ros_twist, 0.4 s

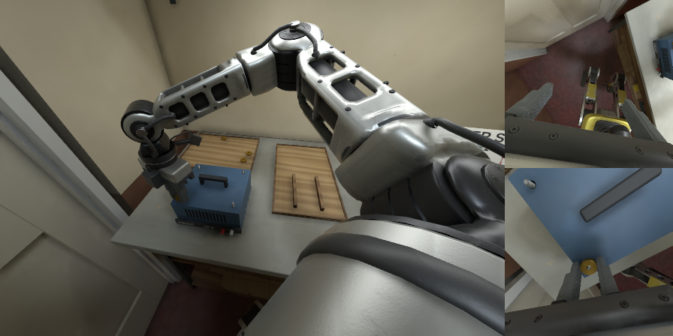R 439 -106 100, 0 -1 -100, -95 -32 0, 25. L 282 192 366, 0 0 -100, 0 -100 0, 110. Base. Head -42 42. Camera 102 -57 449, 55 -50 -67, -67 -74 0

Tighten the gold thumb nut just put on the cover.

right_twist: {linear: {x: 0.000, y: 0.000, z: 0.000}, angular: {x: 0.00, y: 0.00, z: -0.11}}
right_gripper: {position: 0.015}
left_twist: {linear: {x: 0.000, y: 0.000, z: 0.000}, angular: {x: 0.00, y: 0.00, z: 0.00}}
left_gripper: {position: 0.110}
cmd_vel: {linear: {x: 0.000, y: 0.000}, angular: {z: 0.000}}
head: {pan: 0.00, tilt: 0.00}
